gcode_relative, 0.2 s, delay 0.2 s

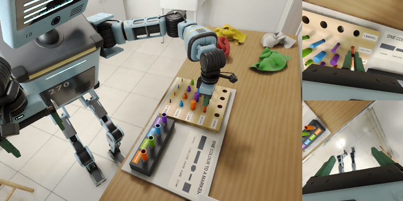R 461 -196 290, 0 0 -100, 0 -100 0, 110. L 583 386 92, 0 0 -100, 41 -91 0, 10. Base. Camera 910 -143 702, -58 42 -70, 66 75 -9

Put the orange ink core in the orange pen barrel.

T2 G91 G1 X0.3 Y-8.0 Z23.1 A0.0 B0.0 C0.0 S0.0
